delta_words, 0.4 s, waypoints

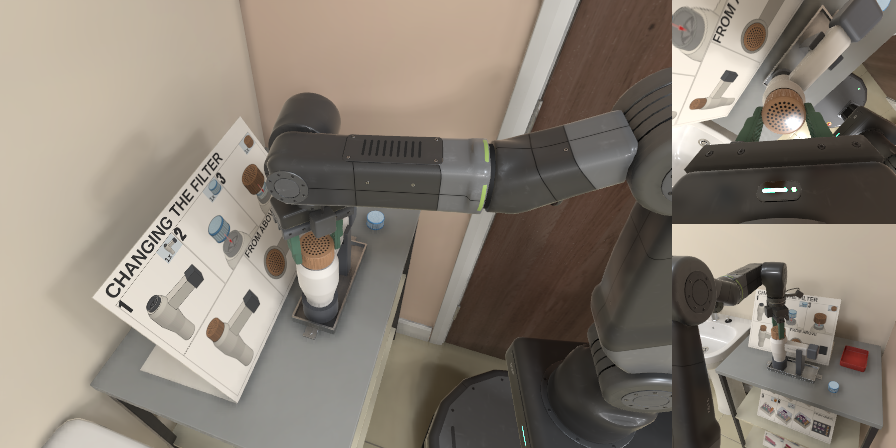R -40 524 414, 0 100 0, 90 0 45, 57. Base. Camera 1558, -1 75 66, 100 2 0

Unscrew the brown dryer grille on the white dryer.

R right 1 ccw 40 open 10 B500500500
